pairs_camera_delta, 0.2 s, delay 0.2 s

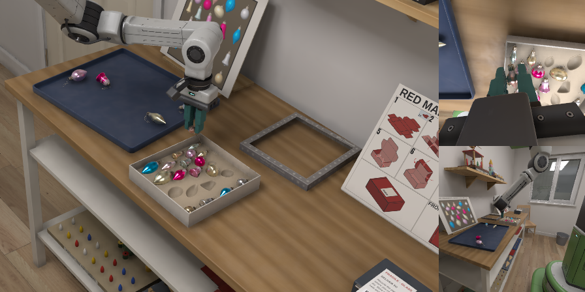R -65 -53 1765, -9 80 59, 86 36 -36, 20. Base. Camera 1087, 9 -81 -59

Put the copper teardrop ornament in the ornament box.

position x=+54 y=+42 z=-37 rotation rx=-1.8 ry=+15.1 rz=+10.4 grip=-2 | base forward=+0 left=+0 turn_left=+0.0
